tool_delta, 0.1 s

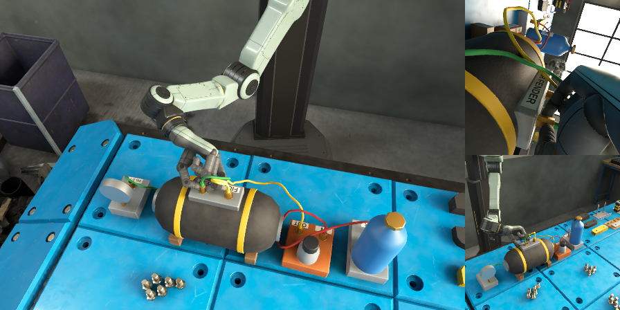R -103 780 474, -5 42 -91, 100 -4 -7, 0, tips 18 47 126, 23 75 131, 8 54 76, -14 51 67. Base. Camera 1790, -2 80 60, 100 3 0

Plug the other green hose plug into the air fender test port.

R499500498500500499500t508522487i506472483m500500500r500500500 B500500500
